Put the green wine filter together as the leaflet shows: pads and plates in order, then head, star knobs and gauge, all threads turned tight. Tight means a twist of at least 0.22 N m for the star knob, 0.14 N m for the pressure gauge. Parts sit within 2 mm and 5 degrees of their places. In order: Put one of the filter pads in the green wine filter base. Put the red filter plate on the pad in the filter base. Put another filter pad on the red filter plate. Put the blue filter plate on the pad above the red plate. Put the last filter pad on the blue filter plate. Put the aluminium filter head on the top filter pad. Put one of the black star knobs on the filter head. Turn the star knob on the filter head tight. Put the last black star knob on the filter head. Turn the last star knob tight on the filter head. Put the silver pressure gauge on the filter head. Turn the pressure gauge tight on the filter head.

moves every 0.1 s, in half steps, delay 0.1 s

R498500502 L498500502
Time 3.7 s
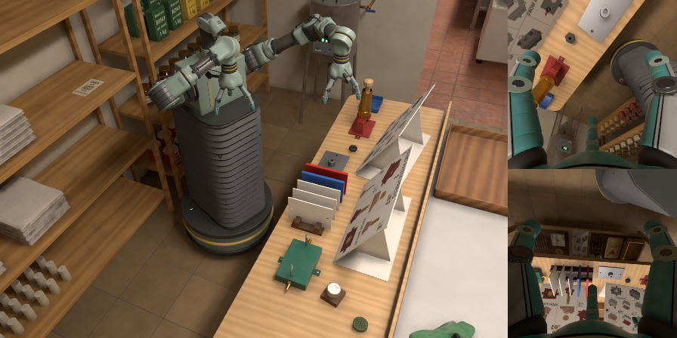C542 R463738610500600500577500564142t500418647i571541647m429541647e405706580 L569747633500600500423500436142t500582647i571459647m429459647e550705699

R498496502 L498496502
R498486502e500486500 L498486502e500486498
R498470502e502470500 L498470502e500470498
R498452502e502452500 L498452502e498452498
R498438502e500440504 L498436502e496442496
R500436502e500438504 L498434502e496440496
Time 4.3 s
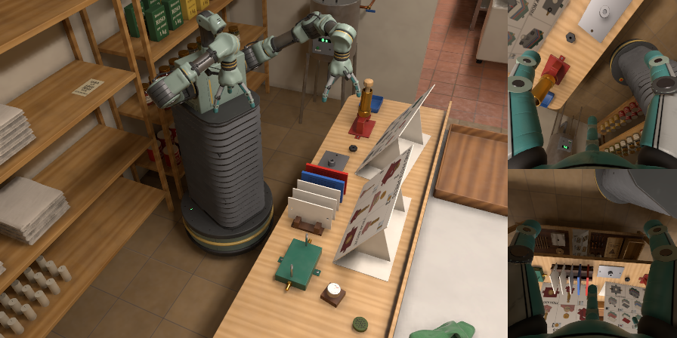C542 R463734610500600500577500564142t500418647i571541647m429541647e405702580 L569743633500600500423500436142t500582647i571459647m429459647e550701699

R500436502e500438504 L498436502e496440496
R500444502e502444500 L498442502e498444496
R498446502e500446500 L500446502e500446498
R498448502e500446498 L500446502e500446498
R498444502e500444500 L498446502e500444498
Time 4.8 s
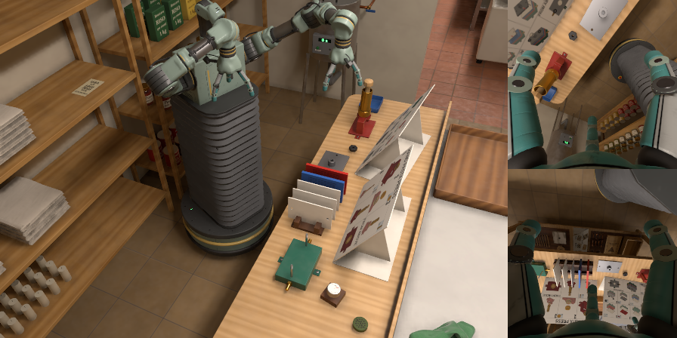C542 R463721610500600500577500564142t500418647i571541647m429541647e405690581 L569730633500600500423500436142t500582647i571459647m429459647e550689698

R498446502e500444498 L498446502e500444498
R498448502e502446498 L498446502e502446498
R498456502e503452494 L498454502e506450501
R498470502e503466494 L498470502e506464501
hold
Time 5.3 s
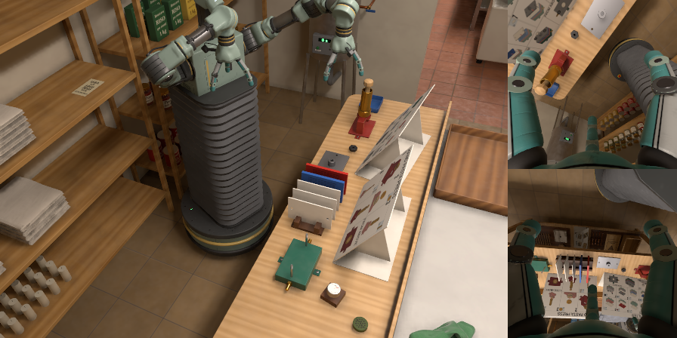C542 R463710610500600500577500564142t500418647i571541647m429541647e405679581 L569719633500600500423500436142t500582647i571459647m429459647e550677698

hold
hold
hold
hold
hold
B505498503
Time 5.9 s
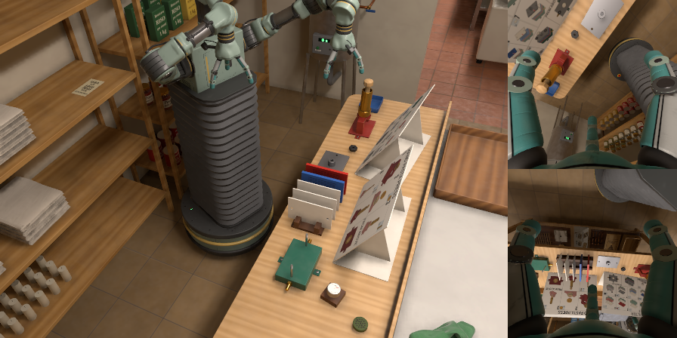C542 R463709610500600500577500564142t500418647i571541647m429541647e405676580 L569717633500600500423500436142t500582647i571459647m429459647e551675699

B513494508
B523490514
B531487519
B539484524
B545481528
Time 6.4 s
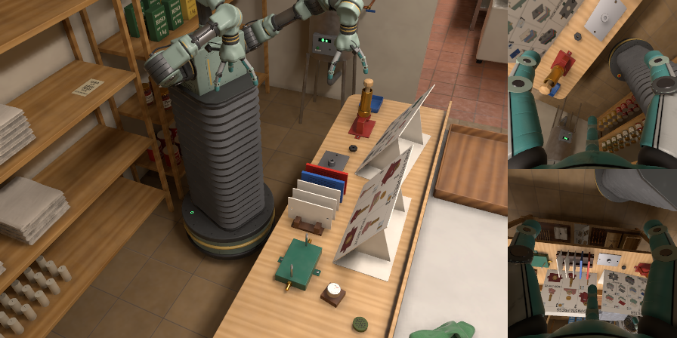C542 R468708603500600500574500567142t500418647i571541647m429541647e412676571 L574717630500600500426500433142t500582647i571459647m429459647e553675694

B550479530
B552479532
B553479532
B551479532
B548480529
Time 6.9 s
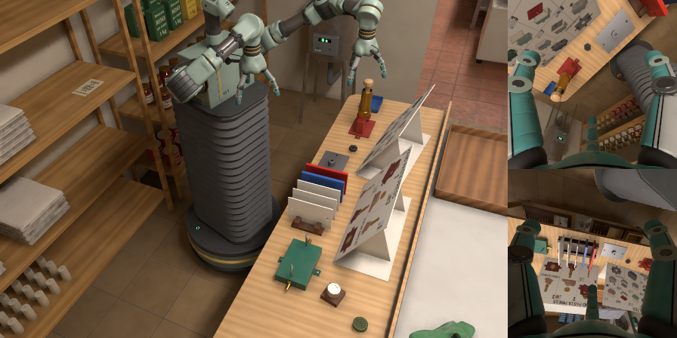C542 R487709581500600500567500574142t500418647i571541647m429541647e435676544 L589717619500600500433500426142t500582647i571459647m429459647e562675682

B543482526
B537485522
B528488518
B519492512
hold
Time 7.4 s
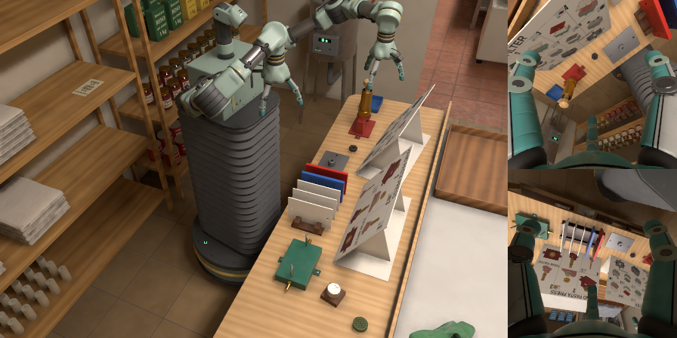C542 R505709565500600501560500580142t500418647i571541647m429541647e455676524 L603717612500600500440500420142t500582647i571459647m429459647e570675673

hold
hold
hold
hold
hold
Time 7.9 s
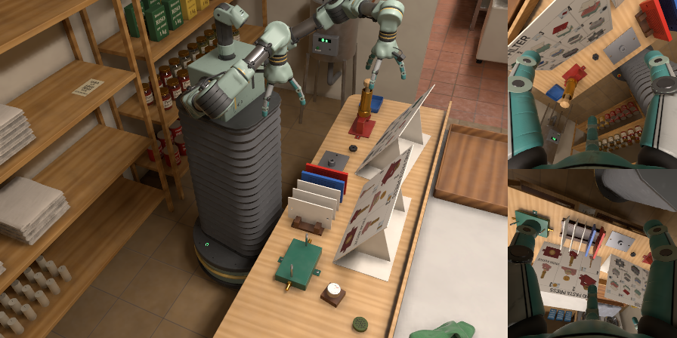C542 R506708565500600500559500581142t500418647i571541647m429541647e458676522 L604717613500600500441500419142t500582647i571459647m429459647e571675672

hold
hold
hold
hold
hold
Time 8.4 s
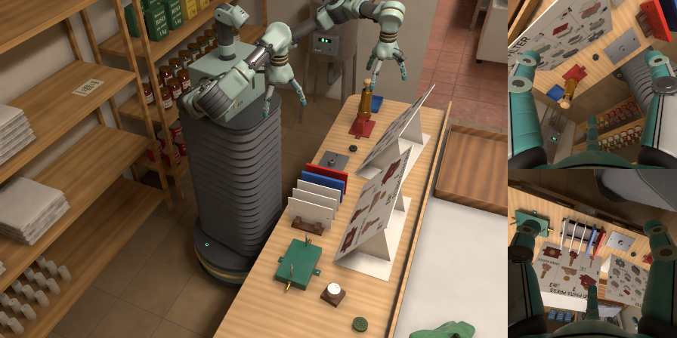C542 R506709565500600500559500580142t500418647i571541647m429541647e458676522 L604717612500600500441500419142t500582647i571459647m429459647e571675672

R503512494502486502500t500502500i498499500m502499500 L489520529
R505522487502470502500t500511500i491495500m509495500 L479540562
R510532481504456504500t500512500i490494500m510494500 L469566603
R512536479504450502500t500510500i491495500m509495500 L462582629
R515542473504442504500t500507499i491495499m509495499 L456592644
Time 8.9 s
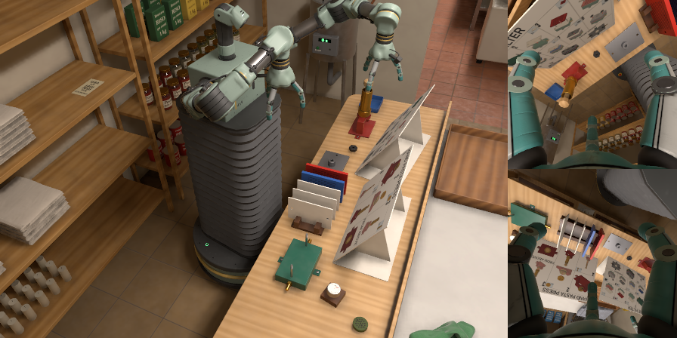C542 R507711563499600501549500587129t500428647i563536647m437536647e458678521 L602722619500600500441500419142t500582647i571459647m429459647e573677682

R518548468506432505500t500506500i491495500m509495500 L454594644
R520552464506426505500t500505500i491494500m509495500 L458584630
R520556464508422505500t500506500i490494500m510494500 L464570609
R520556462508422503500t500507500i490494500m510494500 L476546570
R520556462508420503500t500508500i490494500m510494500 L486524537
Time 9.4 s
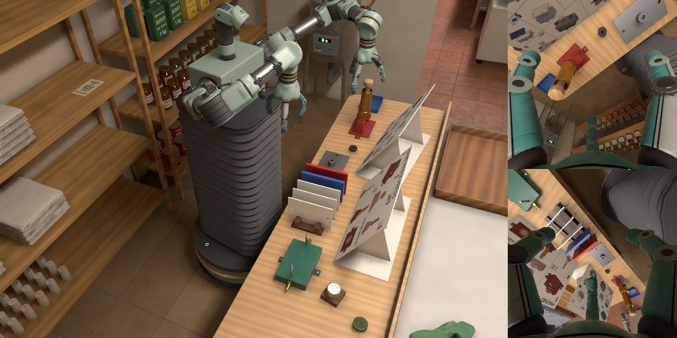C542 R511721556494600504505497600102t500437647i550528647m450529647e458682519 L595740647500600500441500419142t500582647i571459647m429459647e574690713

R520556462510422503500t500508500i490494500m510494500
R520556462510422503500t500508500i490494500m510494500 L496502502
R520556462512422503500t500508500i489494500m510494500
R520556462512420501500t500509500i489494500m511494500
R520556462514420502500t500512500i489494500m511494500
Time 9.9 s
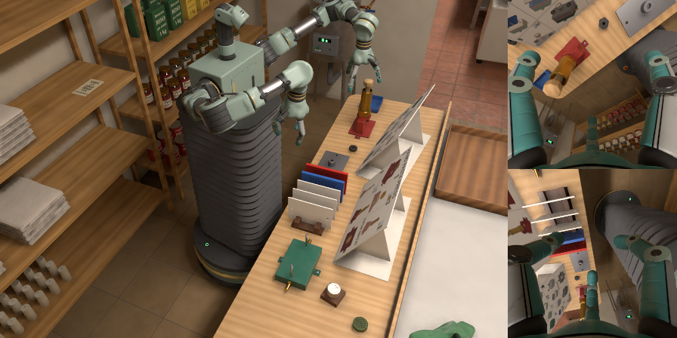C542 R516732549489599506452489587071t500450647i535520647m465520647e460687517 L593743651500600500441500419142t500582647i571459647m429459647e573693718

R520556462514422502500t500512500i495497500m505497500
R520556462514422502500t500512500i495497500m505497500
R520556464514422500500t500512500
R520556464516422500500t500503499i493496498m507496498
R520556464518422500500t500512495i483490492m518490492
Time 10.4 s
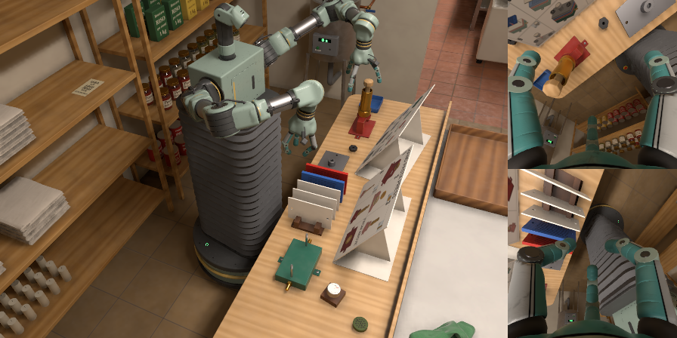C542 R520743541483598508414481547043t500468647i524514647m476514647e463691516 L593743651500600500441500419142t500582647i571459647m429459647e573692718

R520556462518422500500t500503499i496498499m504498499
R522556462518422498500t500511497i490495496m510494496
R520556462520424498500t500498503i509506504m490505504
R520556462520424498500
R520556462522424498500
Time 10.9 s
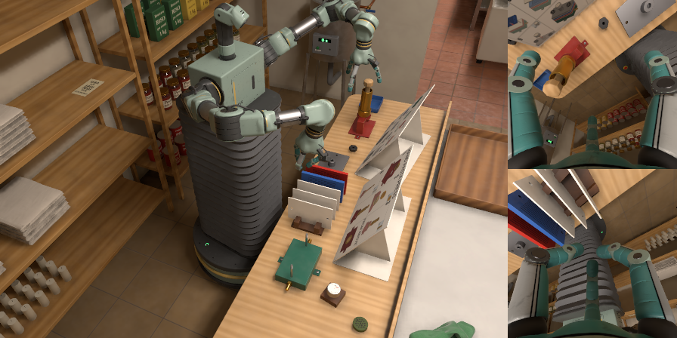C542 R525754533478597511403479493019t500478644i513508643m486508643e468696517 L593743651500600500441500419142t500582647i571459647m429459647e573692718

R520556464522424498500
R520556466523424496500
R518558468523426496500i501500500
R515558469523426494500
R513560473523430496500
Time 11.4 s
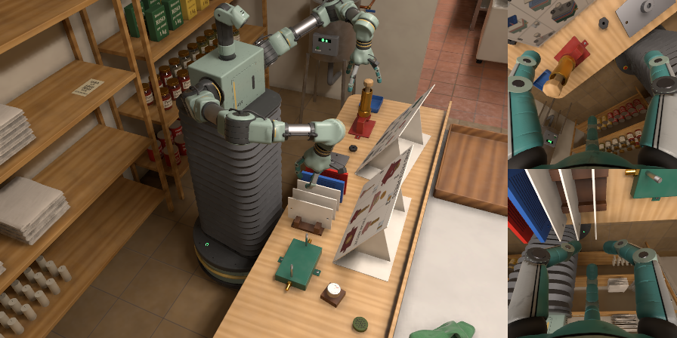C542 R529767525472595514423486438036t500474647i522513646m477513647e476702519 L593743651500600500441500419142t500582647i571459647m429459647e573692718

R511556477521440496500
R510552483516452498500
R507546487514462498500
R505542490510468497500
R503530494508478499500
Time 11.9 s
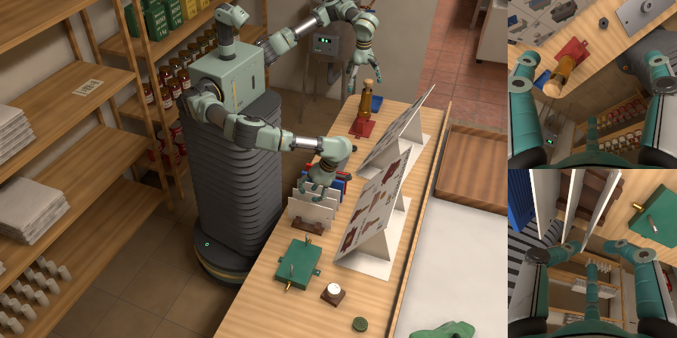C542 R531777521469594515449497414037t500474647i523513646m477513647e481708521 L593743651500600500441500419142t500582647i571459647m429459647e573692718

hold
hold
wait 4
R496502500
R494502501 L496500502
hold
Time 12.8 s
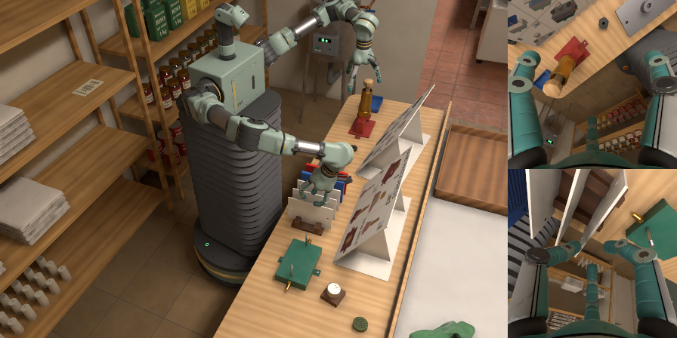C542 R532780520468593515458500409037t500474647i523513646m477513647e483710521 L593743651500600500441500419142t500582647i571459647m429459647e573692718

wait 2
R498500500
hold
R498502502t500505500i497498500m504498500
R497518508498500498500t500506500i496498500
R497534514t500506500i496498500m505498500
R497552514t500506500i496498500m505498500
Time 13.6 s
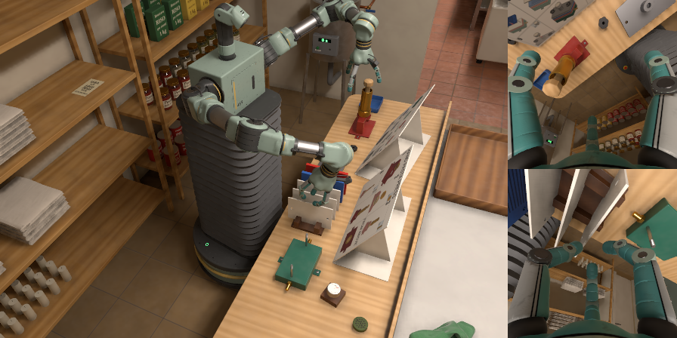C542 R532781521468594515458500409031t500477647i521512646m479512647e482710521 L593743651500600500441500419142t500582647i571459647m429459647e573693718

R497556510t500506500i496498500m504498500
R497550506t500506500i496497500m504497500
R498540504500498500500t500506500i496497500m504497500
R498524502t500506500i496497500m504497500
Rt500506500i496498500m505497500
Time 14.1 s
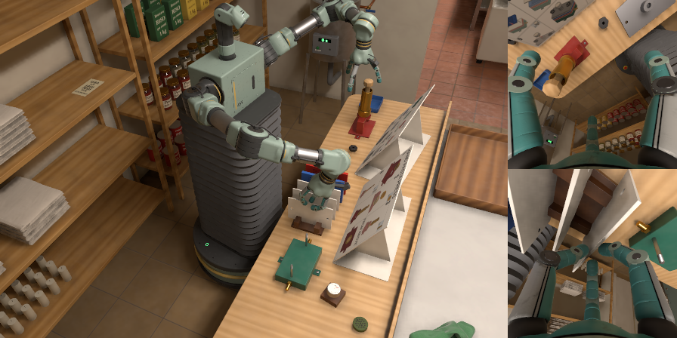C542 R532791522468594514458500409016t500486647i515509647m485508647e482716520 L593743651500600500441500419142t500582647i571459647m429459647e573693718

Rt500506500i495498500m505497500
Rt500501500i499500500m505497500
Rt500500499m506496499
Rm507495499
Rt500503498i499498499m503497498
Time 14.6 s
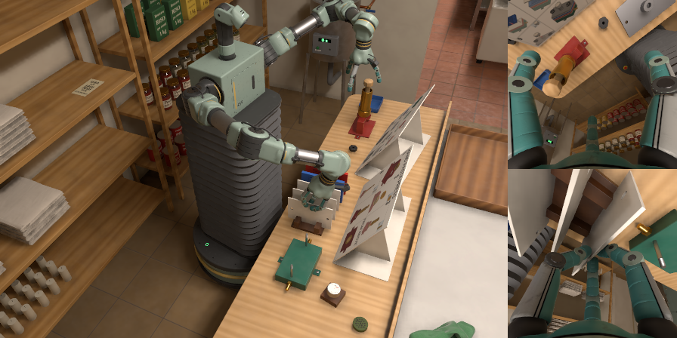C542 R532792522468594514459500409009t500490648i512508647m490507648e483717520 L593743651500600500441500419142t500582647i571459647m429459647e573693718

Rt500514493i486491492m515490490
Rt500524486i474485481m526484478
Rt500530480i469481473m532479469
Ri473482476m529479471
hold
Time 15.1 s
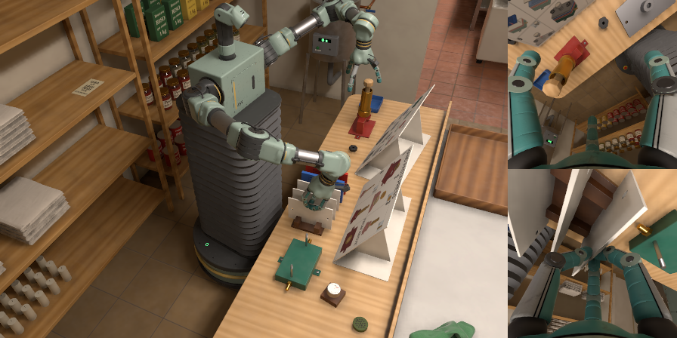C542 R532792522468594514459500409000t500492646i506506644m496506646e483717520 L593743651500600500441500419142t500582647i571459647m429459647e573693718

R498492500t500527481
R498480500
R498456500
R496428502i475481477m528478472
R496402500
R496382498502502498500
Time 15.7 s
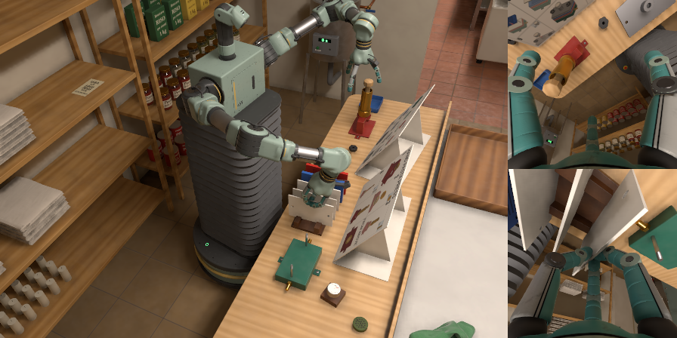C542 R532787522468594514458500409000t500492646i506506644m496506646e482714520 L593743651500600500441500419142t500582647i571459647m429459647e573693718

R493382493506508497500
R490394485513516491500t500528480m527477472
R483424472524526486500
R476458457532536481500
R469484450537542476500
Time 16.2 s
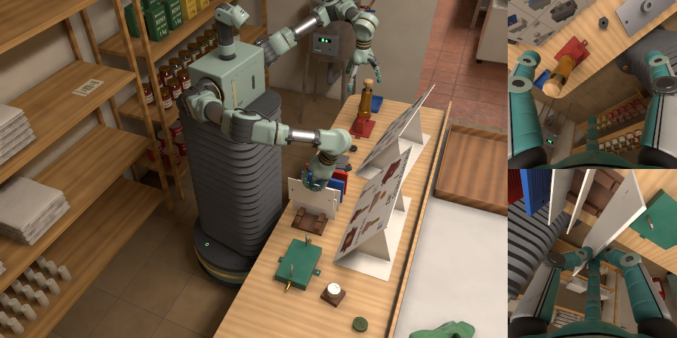C542 R531765520474594522452507412000t500492646i506506644m496506646e477702520 L593743651500600500441500419142t500582647i571459647m429459647e573692718

R466502446539548470500i473482475m529480471
R461512448538550466500t500524483m529483472
R459518449538550462500
R459520451535550459500t500500502i502501503m500498502
R459522455533550459500t500501501i500500503
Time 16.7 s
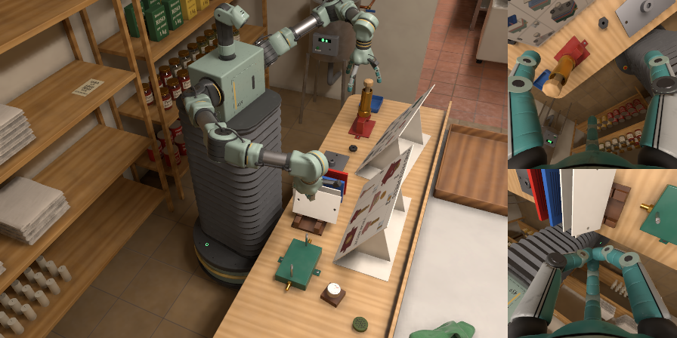C542 R525764511504587550433539437000t500495645i506503644m496504645e458711509 L593743651500600500441500419142t500582647i571459647m429459647e573693718

R458524457529550457500t500502501m501498501
R458526461525550454500i496498500
R458528463521550452500t500506497i495497497m507495496
R467522474516540464500i495497497
Rt500506497
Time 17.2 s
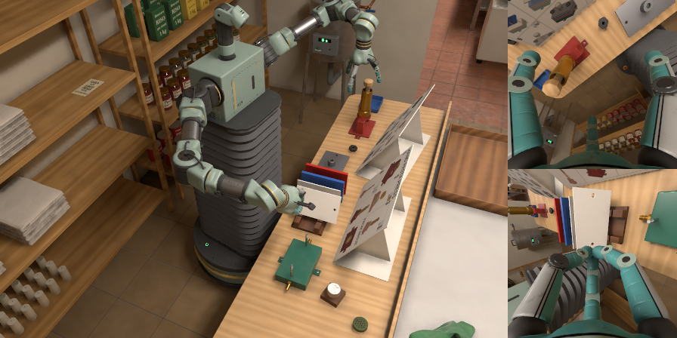C542 R519768502547568556434569472000t500493648i507504647m494504648e429725504 L593743651500600500441500419142t500582647i571459647m429459647e573693718

R492504495503510490500t500506497
hold
hold
hold
R508494515497492510500
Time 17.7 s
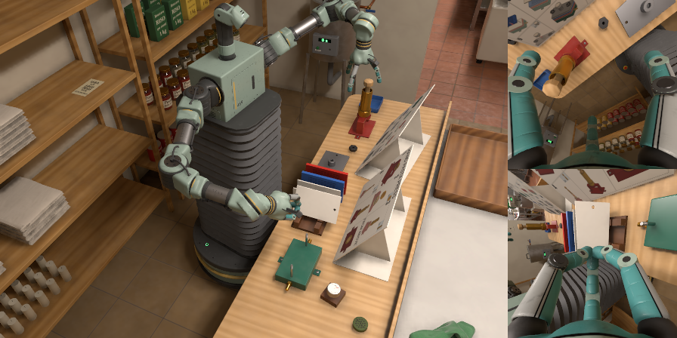C542 R517770500559561553438576481000t500493648i507504647m494504648e421729504 L593743651500600500441500419142t500582647i571459647m429459647e573693718

R521486530492486519500t500499498i501500498m501499497
R539478548486476533500t500488499i510505500m490505499
R550476558481468542500t500485499i515509500m483509499
R555476564477462550500t500483500
R555480564472460553500t500490500
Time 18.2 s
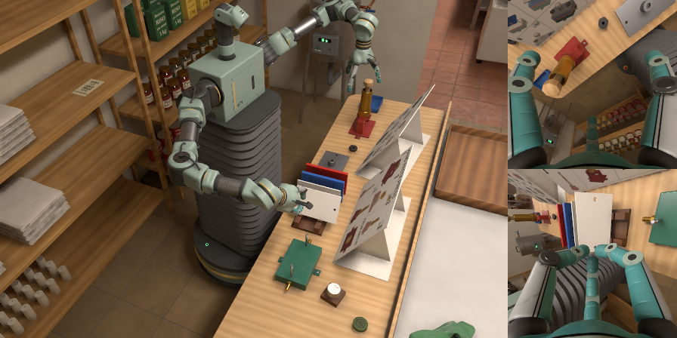C542 R521767506544571555431566470015t500484646i514508646m487508647e431724504 L593742651500600500441500419142t500582647i571459647m429459647e573692718

R553486566468460553500
R551490564464460552500i502501500
R551496566460460550500
R549500566457460548500
R545506565455462545500
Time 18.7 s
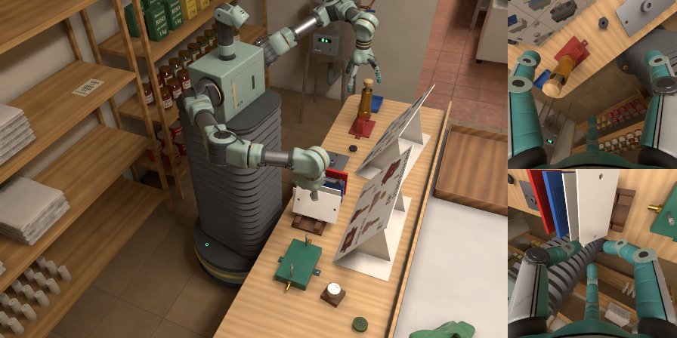C542 R531765518499590544426529439036t500474647i523513646m477513647e463710511 L593743651500600500441500419142t500582647i571459647m429459647e573692718

R541510567453462541500
R537516566452462539500
R533520568450460537500
R527532563450462533500
R522540557455466527500
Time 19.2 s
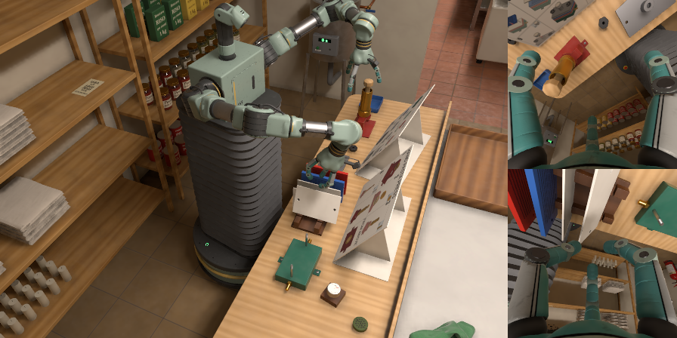C542 R540768532461592504446481418037t500474647i523513646m477513647e495701534 L593743651500600500441500419142t500582647i571459647m429459647e573692718

R516550542466476518500
R509550529477484512500
R502538514487490507500
R499522508
hold
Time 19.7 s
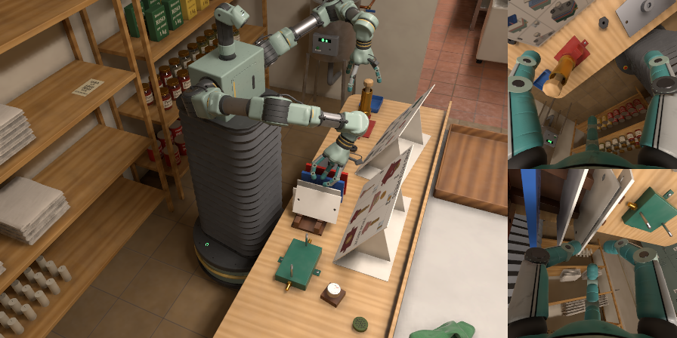C542 R542776538452585480461459417037t500474647i523513646m477513647e504704544 L593743651500600500441500419142t500582647i571459647m429459647e573692718

hold
hold
R496508496t500504500i497498500m503498500
R493518491t500507498i492495497m509495497
R491528487500502498500t500503500i498499500m503498500
R490536483t500507497i491495496m510494496
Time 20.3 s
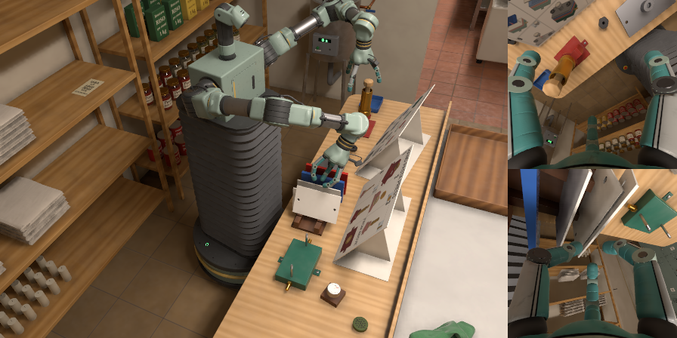C542 R542778538452585479463458417030t500477646i520512646m480512646e504706544 L593743651500600500441500419142t500582647i571459647m429459647e573693718

R490540483t500498501i502501501m497501501
R490542483t500498501m497502501
R490538485
R491530487i502501501
R493520491
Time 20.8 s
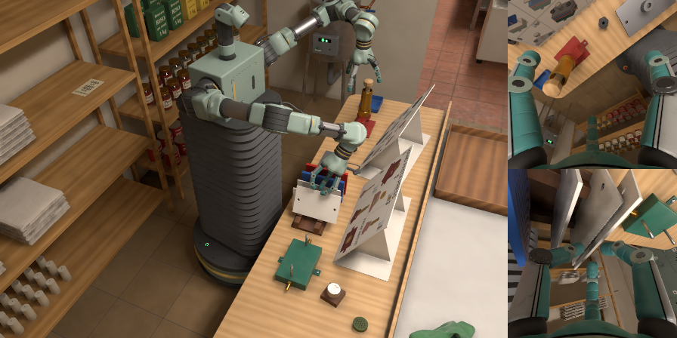C542 R541786535452585479462458418028t500478646i519511646m481511646e503711541 L593743651500600500441500419142t500582647i571459647m429459647e573693718

hold
hold
hold
hold
Rt500505500i496498500m504498500
hold
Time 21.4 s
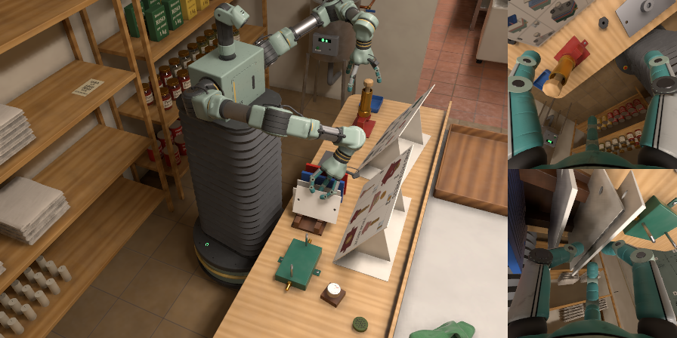C542 R540788534452585479462459418029t500478646i520511646m481511646e503712541 L593743651500600500441500419142t500582647i571459647m429459647e573693718

Rt500505500m504498500
Rt500505500i496498500m504497500
Rt500505500m504497500
Rt500505500i496498500m504497500
Rt500505500i496498500m504498500
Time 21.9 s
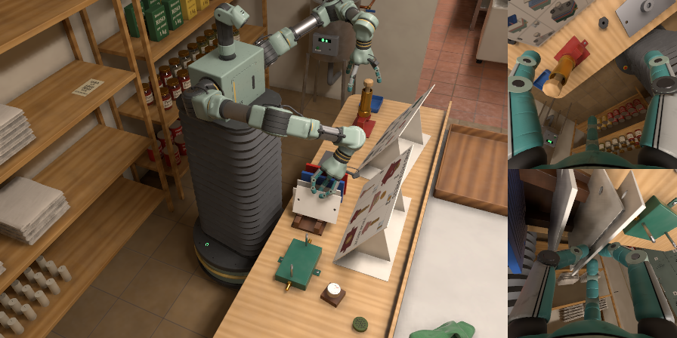C542 R540788534452585479462459418014t500486646i514508646m487508647e503712541 L593743651500600500441500419142t500582647i571459647m429459647e573693718

Rt500505500i496498500m504498500
Rt500501500i496498500m505497500
Rt500501499i499499499m501499499
Rt500511494i487492492m513491491
Rt500522487i477485482m524485481
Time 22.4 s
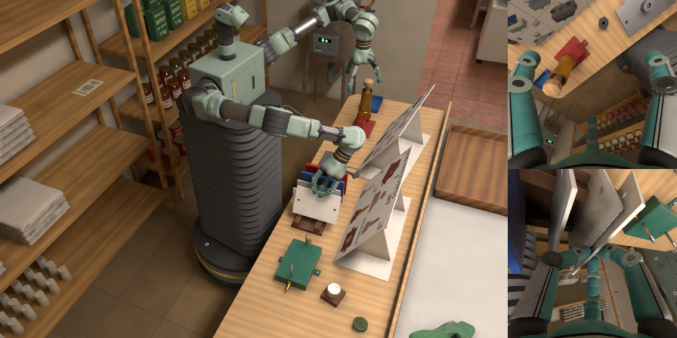C542 R540788534452585479462459418005t500490646i509506645m491506646e503712541 L593743651500600500441500419142t500582647i571459647m429459647e573693718

Rt500528481i471482474m530481473
hold
hold
Ri474483476m527482474
hold
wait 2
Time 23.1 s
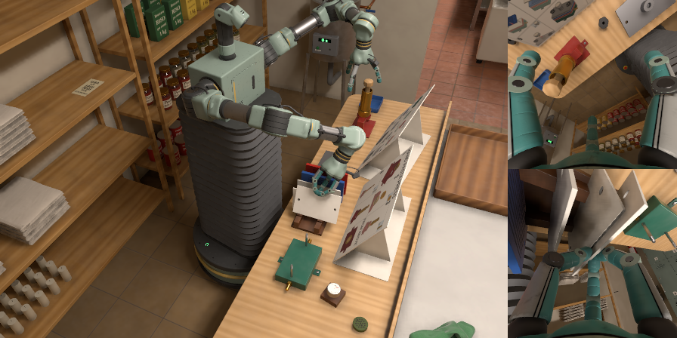C542 R540788534452585479462459418000t500492645i505506644m495506644e503712541 L593743651500600500441500419142t500582647i571459647m429459647e573693718

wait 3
R498484500
R498466500
R498436500
R496410502
R496386498500502498500
R495374493504504496500
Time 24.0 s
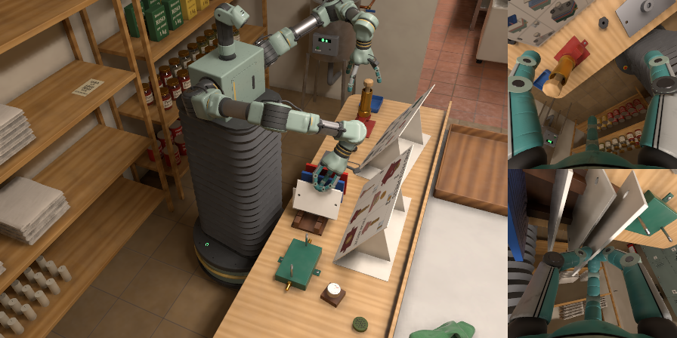C542 R541780534452585479462459418000t500492645i505506644m495506644e502706541 L593743651500600500441500419142t500582647i571459647m429459647e573693718

R490384483513512491500
R485406470524520486500
R479442455534530480500
R474470443541536474500
R469492436546542469500
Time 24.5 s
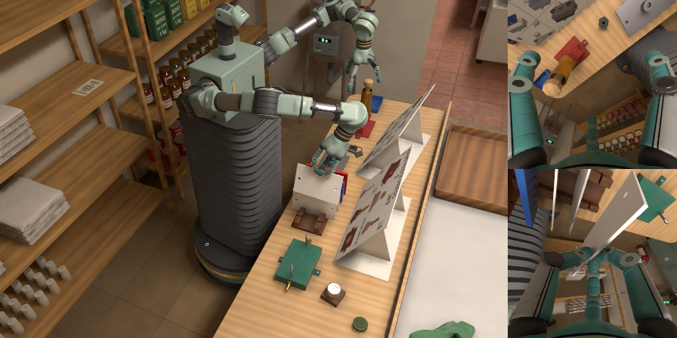C542 R539759530457590492452470418000t500492645i505506644m495506644e495693538 L593743652500600500441500419142t500582647i571459647m429459647e573693718

R465502436546544465500
R460508437544546461500
R458512439541546458500
R454514441539546454500
R452518443535544452500
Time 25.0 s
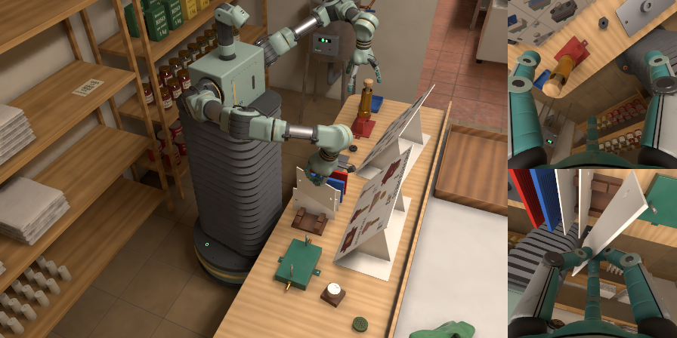C542 R533758519484594531426509433000t500492645i505506644m495506644e475700519 L593743651500600500441500419142t500582647i571459647m429459647e573693718

R451522446534544449500
R451526448530544449500
R451528452526546446500
R449532454524546446500
R450534458520546444500
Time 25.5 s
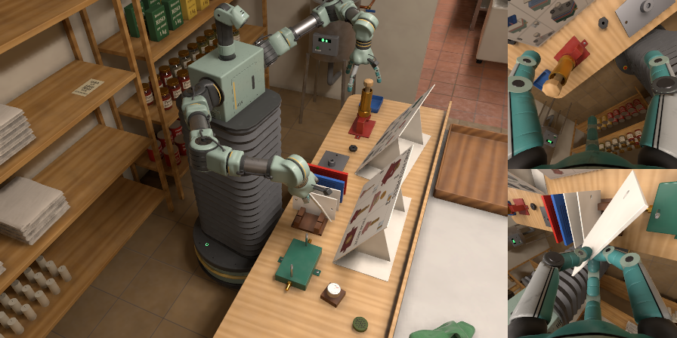C542 R526763508528582549420549464000t500492645i505506644m495506644e443715505 L593743651500600500441500419142t500582647i571459647m429459647e573693718

R450538460516544443500
R452542463510546441500
R454546463508546441500
R458550463504546440500
R460552461500544442500
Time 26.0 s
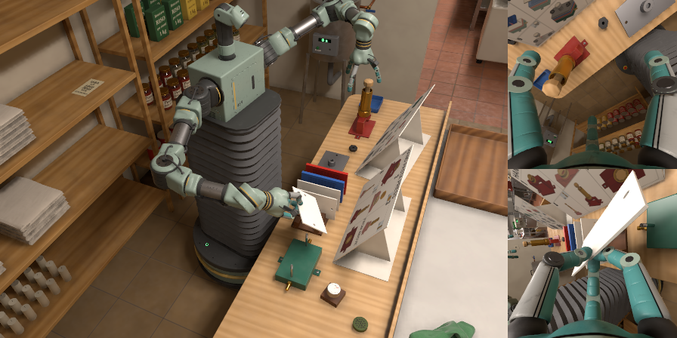C542 R517770500571557541440580494000t500492645i505506644m495506644e412730506 L593742651500600500441500419142t500582647i571459647m429459647e573693718

R464554460496542447500
R468554460495540453500
R472554463493538457500
R474558461492538459500
R474562457488536459500e483588530
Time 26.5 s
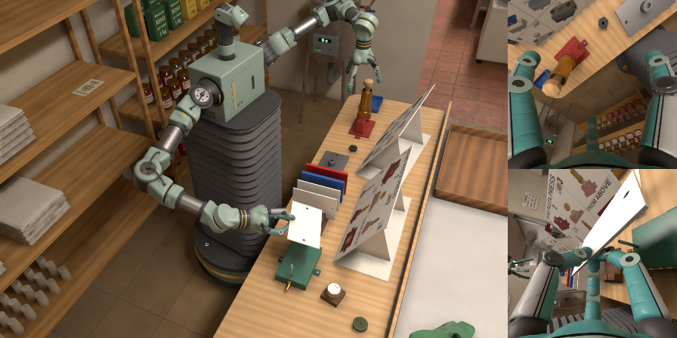C542 R511779492595526516473596505000t500492645i505506644m495506644e396740512 L593742651500600500441500419142t500582647i571459647m429459647e573693718

R477562455488534462500e493594531
R476558457488532466500e499592532
R483540470492522477500
R490522485495514487500
hold
